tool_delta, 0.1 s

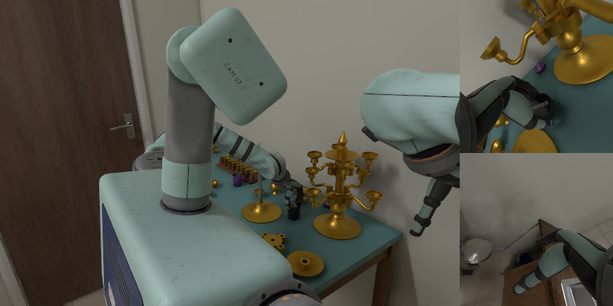R 290 246 332, 0 100 0, 100 0 -6, 81, tips 13 -10 103, 18 89 104, 3 90 105. L 193 525 898, 0 100 1, -78 1 -63, 42, tips 14 -10 104, 18 -65 106, 2 -64 105. Base. Camera 580, -2 33 94, 100 6 0

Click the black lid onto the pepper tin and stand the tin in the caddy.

R500500499500500500500t500500500 L499520484501500501485t502477496i499515497m500508498 B500500500
